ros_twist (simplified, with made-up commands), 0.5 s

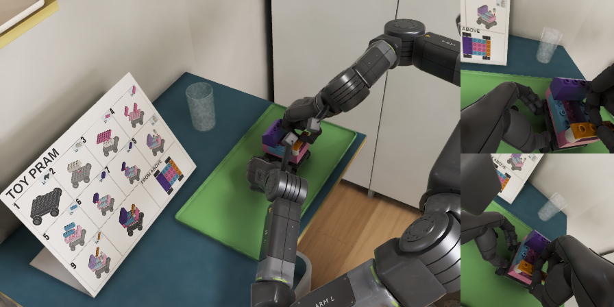R 432 -61 102, 0 -4 -100, 100 -4 1, 0, tips 18 38 106, 19 53 107, 7 45 63, -10 43 56, -22 42 51. L 470 -5 41, 6 -77 -64, -98 -16 11, 44, tips 16 -18 124, 24 -76 125, 7 -76 125, -10 -40 66, -21 -39 60. Base. Camera -26 767 1034, 44 -54 -71, -82 -57 -8

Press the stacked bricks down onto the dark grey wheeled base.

right_twist: {linear: {x: 0.000, y: 0.000, z: 0.000}, angular: {x: 0.00, y: 0.00, z: 0.00}}
right_gripper: {position: 0.000}
right_thumb: {thumb_x: 0.000, thumb_y: 0.000, thumb_z: 0.000}
right_index: {index_x: 0.000, index_y: 0.000, index_z: 0.000}
right_middle: {middle_x: 0.000, middle_y: 0.000, middle_z: 0.000}
right_ring: {ring_x: 0.000, ring_y: 0.000, ring_z: 0.000}
right_little: {little_x: 0.000, little_y: 0.000, little_z: 0.000}
left_twist: {linear: {x: 0.000, y: 0.000, z: 0.000}, angular: {x: 0.00, y: 0.00, z: 0.00}}
left_gripper: {position: 0.046}
left_thumb: {thumb_x: -0.002, thumb_y: 0.000, thumb_z: 0.000}
left_index: {index_x: 0.000, index_y: 0.000, index_z: 0.000}
left_middle: {middle_x: 0.000, middle_y: 0.000, middle_z: 0.000}
left_ring: {ring_x: 0.000, ring_y: 0.000, ring_z: 0.000}
left_little: {little_x: 0.000, little_y: 0.000, little_z: 0.000}
cmd_vel: {linear: {x: 0.000, y: 0.000}, angular: {z: 0.000}}
